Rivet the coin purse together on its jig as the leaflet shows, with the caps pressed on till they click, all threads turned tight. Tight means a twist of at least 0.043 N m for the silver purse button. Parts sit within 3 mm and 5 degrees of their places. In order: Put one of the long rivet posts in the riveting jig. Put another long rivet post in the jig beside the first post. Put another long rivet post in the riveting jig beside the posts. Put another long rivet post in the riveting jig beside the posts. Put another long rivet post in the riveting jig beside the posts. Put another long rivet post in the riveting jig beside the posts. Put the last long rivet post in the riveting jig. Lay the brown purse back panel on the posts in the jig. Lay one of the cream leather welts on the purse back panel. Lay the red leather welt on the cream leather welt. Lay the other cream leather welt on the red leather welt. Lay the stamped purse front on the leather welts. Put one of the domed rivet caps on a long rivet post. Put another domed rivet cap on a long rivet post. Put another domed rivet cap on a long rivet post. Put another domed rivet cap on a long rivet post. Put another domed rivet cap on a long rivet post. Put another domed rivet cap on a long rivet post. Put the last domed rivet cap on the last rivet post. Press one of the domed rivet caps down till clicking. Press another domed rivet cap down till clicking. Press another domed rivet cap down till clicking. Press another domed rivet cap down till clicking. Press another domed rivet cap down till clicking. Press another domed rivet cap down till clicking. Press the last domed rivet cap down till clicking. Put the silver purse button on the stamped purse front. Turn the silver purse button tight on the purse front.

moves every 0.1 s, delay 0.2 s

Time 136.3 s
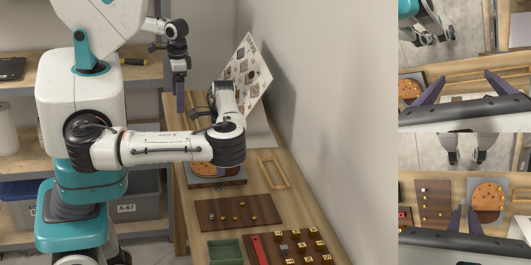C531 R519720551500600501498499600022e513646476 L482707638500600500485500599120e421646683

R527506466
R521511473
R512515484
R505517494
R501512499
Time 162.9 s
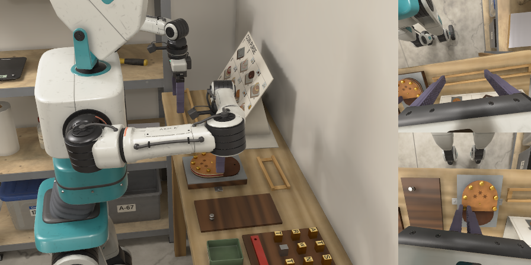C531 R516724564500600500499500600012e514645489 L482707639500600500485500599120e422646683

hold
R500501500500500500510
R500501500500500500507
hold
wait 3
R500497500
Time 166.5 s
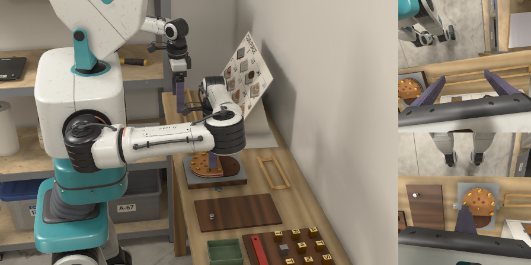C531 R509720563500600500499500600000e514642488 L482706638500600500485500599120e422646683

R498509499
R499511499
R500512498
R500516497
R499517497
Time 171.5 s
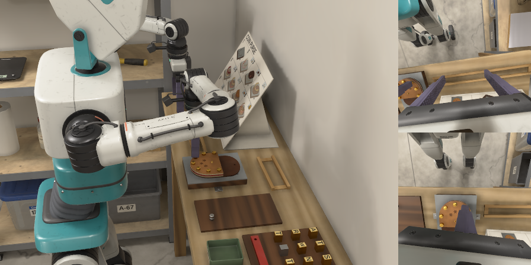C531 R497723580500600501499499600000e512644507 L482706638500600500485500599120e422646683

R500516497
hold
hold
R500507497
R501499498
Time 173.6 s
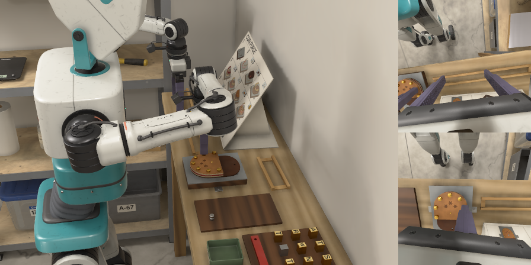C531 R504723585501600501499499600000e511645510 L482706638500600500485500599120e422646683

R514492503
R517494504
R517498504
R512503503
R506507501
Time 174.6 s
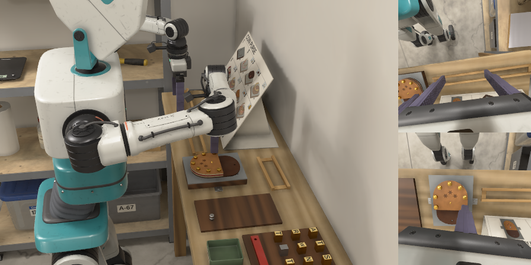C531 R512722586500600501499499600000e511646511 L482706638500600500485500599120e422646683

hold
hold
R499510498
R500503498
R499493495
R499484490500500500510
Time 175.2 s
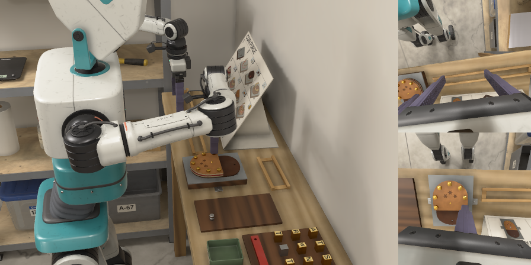C531 R512722586501600501499499600000e511646511 L482707638500600500485500599120e422646683

R499486477500500500507
R499496463500500500509
R499501453
R499502448
R499502445499500501508e501494449
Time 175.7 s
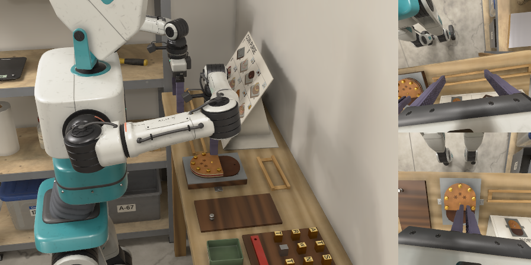C531 R511718574501600501498499600004e513643496 L482706639500600500485500599120e422646683

R499502444499500501509e497495448
R498502445
R498502445499500500504
R498502445
R499503446499500501503
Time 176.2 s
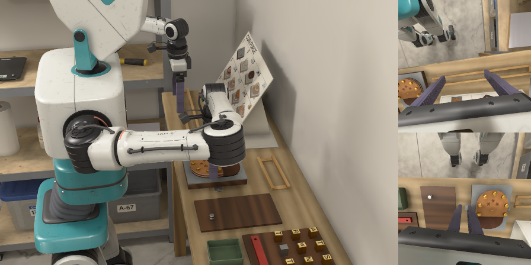C531 R510719544500600501499499600021e510642466 L482706638500600500485500599120e422646683

R499506453499500501500
R499510462
R499515477
R500518491e497504493
R500513498e501501501
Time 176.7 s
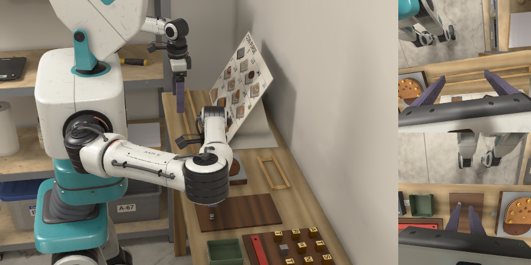C531 R509723519500600501498499600024e501646444 L482706638500600500485500599120e422646683

R500505500e501500500
Re501501501
R500501500
hold
hold
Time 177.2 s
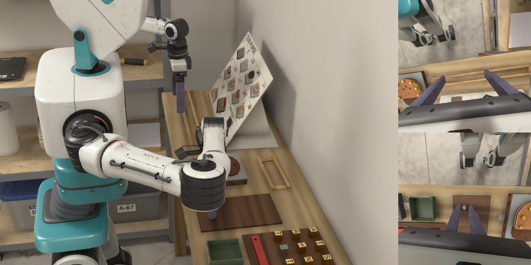C531 R508727518500600500498500600024e501646445 L482706638500600500485500599120e422646683

R500506500
R500511499
R500513499
R500512499
R500507500
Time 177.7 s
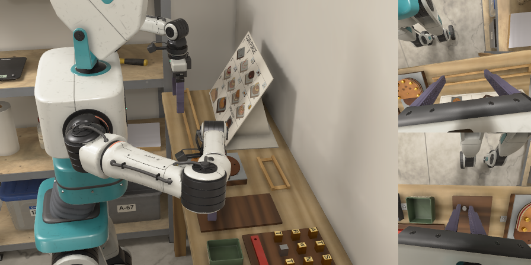C531 R508731518500600500498500600024e501648445 L482707638500600500485500599120e422646683

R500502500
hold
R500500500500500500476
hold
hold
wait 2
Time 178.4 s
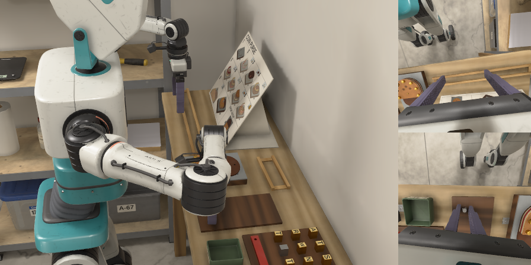C531 R509733518500600500498500600013e501649445 L482707639500600500485500599120e422646683

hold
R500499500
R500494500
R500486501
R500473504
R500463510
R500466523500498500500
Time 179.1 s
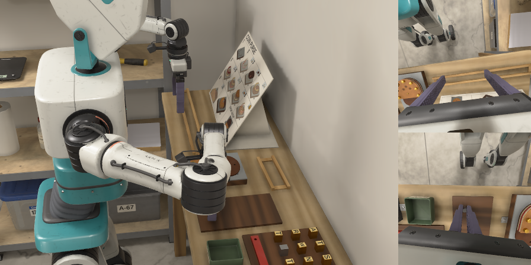C531 R509728518500600500498500600012e501646445 L482707638500600500485500599120e422646683

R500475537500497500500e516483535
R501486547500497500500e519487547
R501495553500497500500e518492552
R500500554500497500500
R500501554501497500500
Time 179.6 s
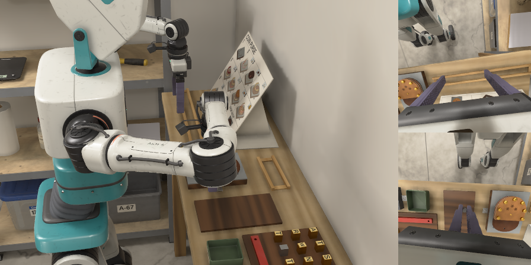C531 R509715536500600499494501600012e510639465 L482707639500600500485500599120e422646683

R500500554501497500500
R500500553501497500500
R500500548501497499500
R501501539501497499500
R501504525
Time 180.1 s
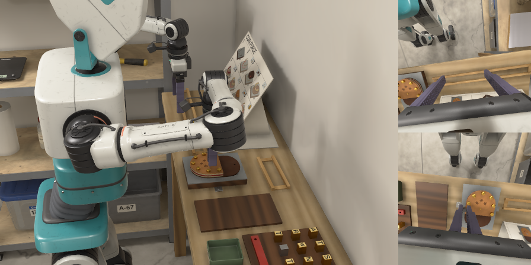C531 R510715565499600499489501599012e513640493 L482707639500600500485500599120e422646683

R501506512
R501505504
R501503501
hold
hold
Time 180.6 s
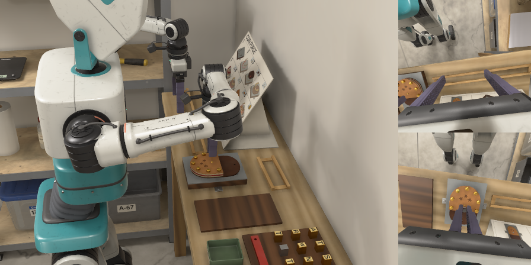C531 R510717575500600500487500599012e513642500 L482707638500600500485500599120e422646683

hold
R500506499
R500511499
R500512500
R500510500
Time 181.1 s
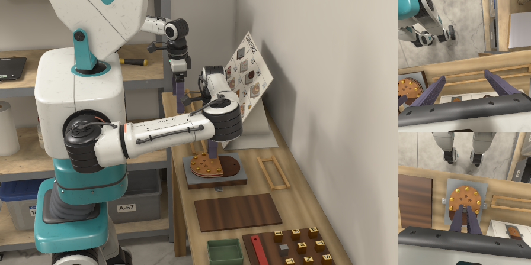C531 R510719574500600500487500599012e513643500 L482707638500600500485500599120e422646683

R500507500
R500505500
R500505500
R500504500
R500502500
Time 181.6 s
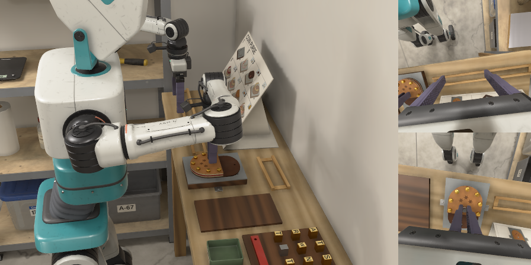C531 R510723574500600500487500599012e513645500 L482707638500600500485500599120e422646683

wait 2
R500502500500521500500
R500502500500542500500e499494502
R500502500500550500500
R500502500500551500500
R500502500500552500500
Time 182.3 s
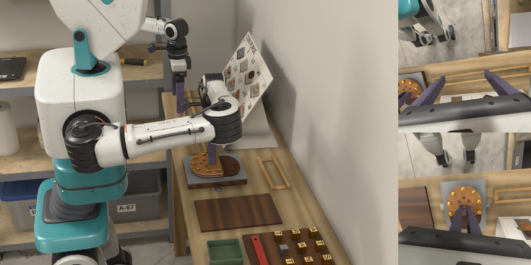C531 R510724574500600500526500597012e513643501 L482706638500600500485500599120e422646683

R500502500500552500500
R500502500500552500500
R500502500500552500500
R500502500500552500500
R500502500500551500500
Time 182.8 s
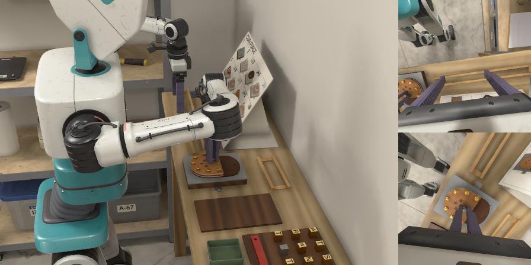C531 R510724575500600500594500534012e512642501 L482707638500600500485500599120e422646683

R500502500500551500500
R500502500500552500500e498491502
R500502500500552500500
R499502500500552500500
R499502500500552500500
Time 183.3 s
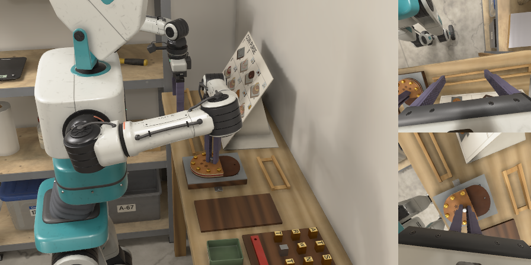C531 R510724575500600500582500443012e512638501 L482706638500600500485500599120e422646683

R499502500500551500500
R500502500500551500500
R500502500500552500500
R499502500500552500500
R499502500500551500500
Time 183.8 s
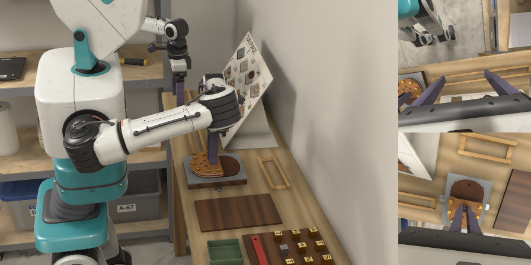C531 R510724574500600500501500400012e511635502 L482707638500600500485500599120e422646683

R499502500500551500500
R499502500500548500500
R499502500500531501500
hold
hold
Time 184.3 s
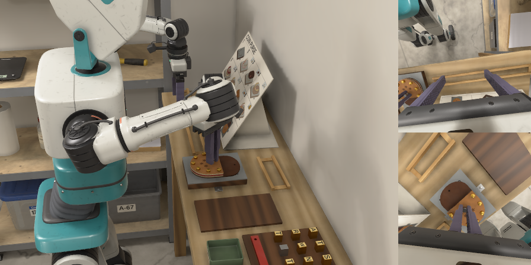C531 R510724574501600500422501437012e510631503 L482707638500600500485500599120e422646683

hold
R500500500500500500500
hold
hold
hold
R500500500500500500510
R500500500500500500509
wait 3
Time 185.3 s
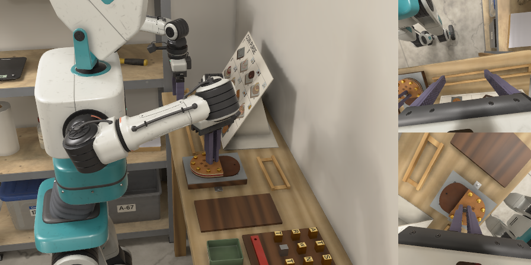C531 R510724574500600500420500440022e510631503 L482707639500600500485500599120e422646683

hold
R500500500500492500500
R500501500500472500500
R500502500500455500500
R500501500500449500500
R500500500500448500500
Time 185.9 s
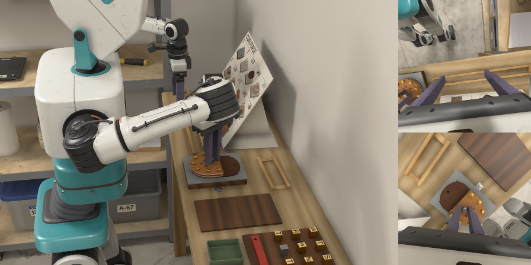C531 R510724574500600500439500421021e510633503 L482707639500600500485500599120e422646683

R500500500500448500500
R500500500500448500500
R500500500500448500500
R500500500500448500500
R500500500500448500500
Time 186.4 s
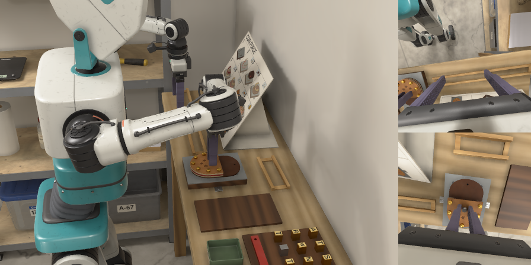C531 R510724574500600500532500405021e512638502 L482707638500600500485500599120e422646683

R500499500500447500500
R500500500500447500500e501504498
R500500500500448500500
R500500500500448500500
R500500500500448500500
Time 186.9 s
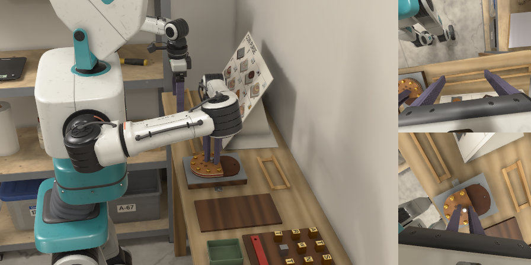C531 R510724574500600500597500474021e512641501 L482707638500600500485500599120e422646683

R500500500500448500500
R500500500500447500500
R500500500500447500500
R500500500500448500500e500500500
R500500500500448500500
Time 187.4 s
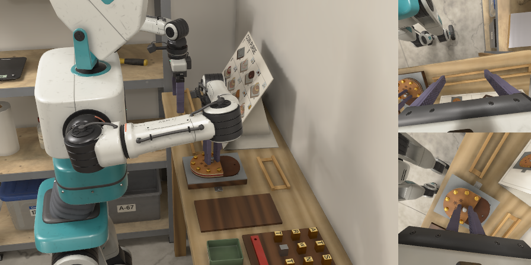C531 R510724574500600500575500566021e513644500 L482707639500600500485500599120e422646683

R499500500500448500500
R499500500500448500500
R500500500500448500500
R501500500499447500500
R501500500499447500500
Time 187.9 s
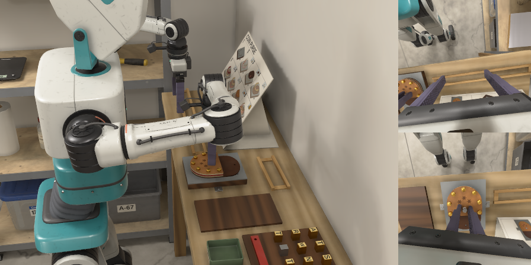C531 R510724574500600500487500599021e513646500 L482707638500600500485500599120e422646683

R500500500500448500500
R500500500500456500500
R500500500500476500500
R500500500500493500500
hold
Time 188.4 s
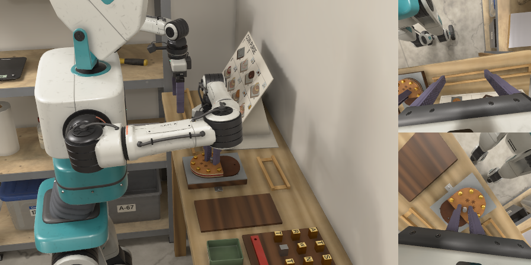C531 R510724574500600500415500553021e513647500 L482707638500600500485500599120e422646683

R500500500500500500479
hold
hold
hold
hold
hold
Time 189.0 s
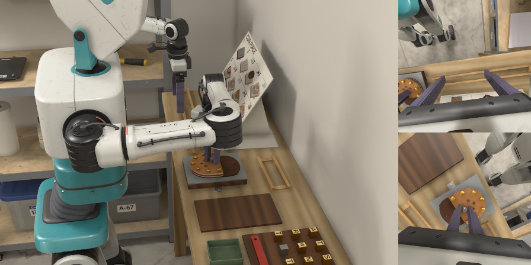C531 R510724574500600500414500551012e513647500 L482707639500600500485500599120e422646683

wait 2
R500500500500522500500
R500500500500545500500
R500500500500553500500e499493502
R500500500500552500500
R500500500500552500500
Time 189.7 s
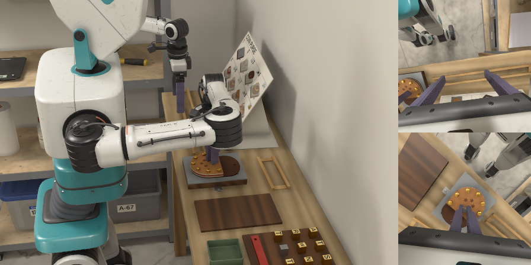C531 R510724574500600500451500587012e513646500 L482707638500600500485500599120e422646683

R500500500500553500500
R500500500500553500500
R500500500500553500500
R500500500500553500500
R500500500500553500500
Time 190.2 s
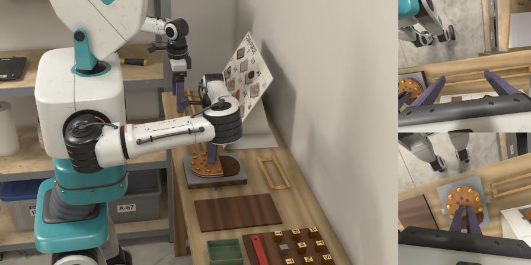C531 R510724574500600500546500589012e513644500 L482707639500600500485500599120e422646683

R500500500500553500500
R500500500500553500500e499493501
R500500500500553500500
R500500500500553500500
R500500500500553500500
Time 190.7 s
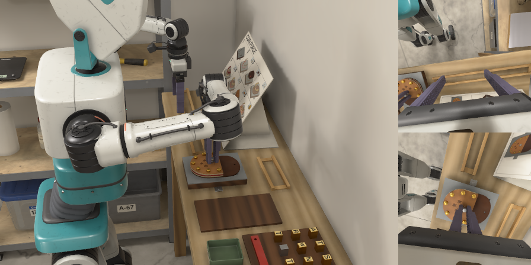C531 R510724574500600500600500510012e513642501 L482706638500600500485500599120e422646683

R500500500500553500500
R500500500500553500500
R500500500500553500500
R500500500500553500500e498491501
R500500500500553500500
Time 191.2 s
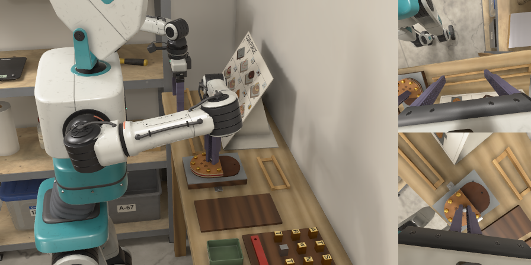C531 R510724574500600500562500422012e512639501 L482707638500600500485500599120e422646683

R500500500500553500500
R500500500500553500500
R500500500500553500500
R500500500500553500500
R500500500500553500500e496489504
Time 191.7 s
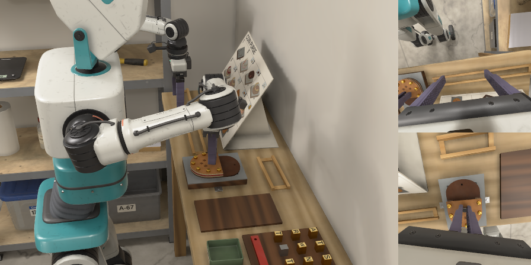C531 R510724574500600500468500405012e511635502 L482707638500600500485500599120e422646683

R500500500500549500500
R500500500500530500500
R500500500500511500500
hold
hold
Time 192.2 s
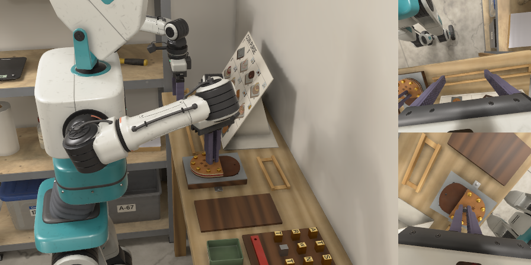C531 R510724574500600500416500445012e510631504 L482707639500600500485500599120e422646683

R500500500500500500510
R500500500500500500509
hold
hold
R500500500500496500500
R500500500500478500500
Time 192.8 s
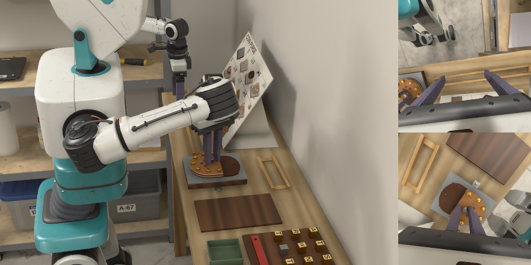C531 R510724574500600500416500446021e510631504 L482707638500600500485500599120e422646683

R500500500500458500500
R500500499500449500500
R500500500500447500500
R500500500500447500500
R500500500500447500500
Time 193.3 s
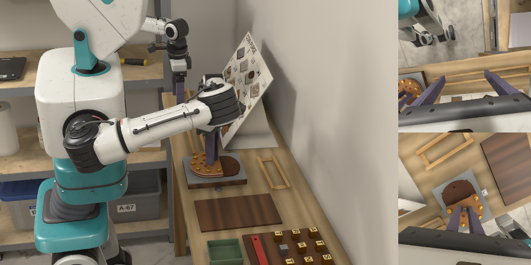C531 R510724574500600500473500404021e511635502 L482707638500600500485500599120e422646683

R500500500500447500500
R500500500500447500500
R500501500500447500500
R500500500500447500500
R500500500500447500500e501504498
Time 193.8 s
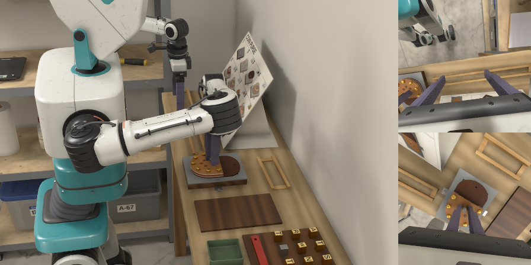C531 R510724574500600500566500425021e512639501 L482707639500600500485500599120e422646683

R500500500500447500500
R500500500500447500500
R500500500500447500500
R500500500500447500500
R500500500500447500500
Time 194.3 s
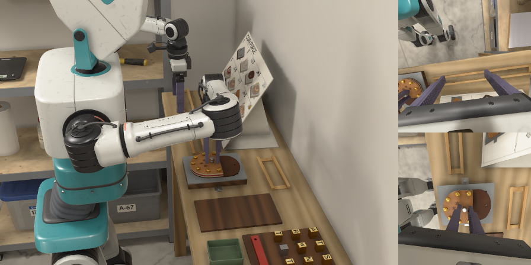C531 R510724574500600500599500515021e513642501 L482707639500600500485500599120e422646683

R500500500500447500500
R500500500500447500500e500500500
R500500500500447500500
R500500500500447500500
R500500500500447500500
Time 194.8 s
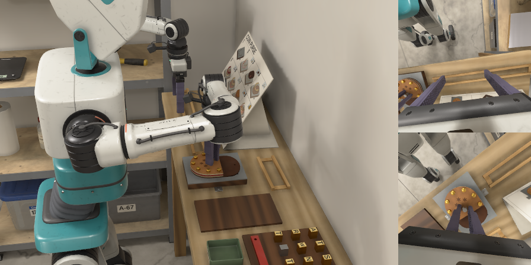C531 R510724574500600500541500591021e513644500 L482707639500600500485500599120e422646683

R500500500500447500500
R500500500499447500500
R500500500499447500500
R500500501500447500500
R500500500500451500500
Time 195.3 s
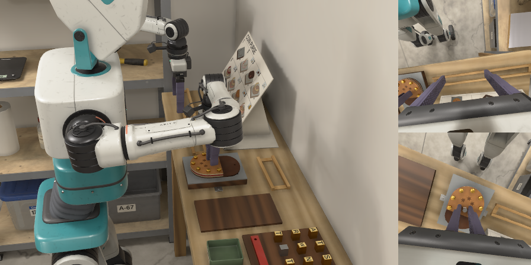C531 R510724574500600500446500584021e513647500 L482707639500600500485500599120e422646683

R500500499500469500500
hold
R500500500500498500500
R500500500500500500479
hold
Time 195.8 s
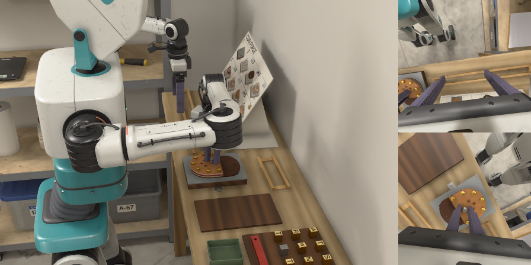C531 R510724574500600500413500550021e513648500 L482707638500600500485500599120e422646683

hold
hold
hold
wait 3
R500500500500522500500
R500500500500544500500e499494502
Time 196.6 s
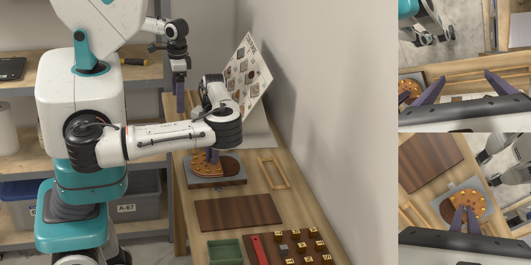C531 R510724574500600500414500550012e513648500 L482707638500600500485500599120e422646683

R500500500500552500500
R500500500500553500500
R500500500500553500500
R500500500500553500500
R500500500500553500500
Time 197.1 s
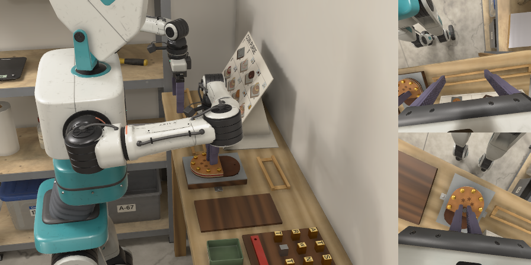C531 R510724574500600500478500597012e513645500 L482707639500600500485500599120e422647683

R500500500500553500500
R500500500500553500500
R500500500500553500500
R500500500500553500500
R500500500500553500500
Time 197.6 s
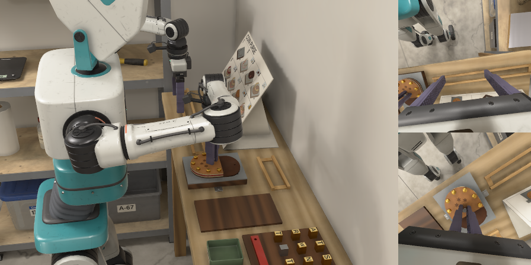C531 R510724574500600500570500572012e513644500 L482707639500600500485500599120e422647683

R500500500500552500500e499492501
R500500500500552500500
R500500500500553500500
R500501500500553500500
R500500500500553500500
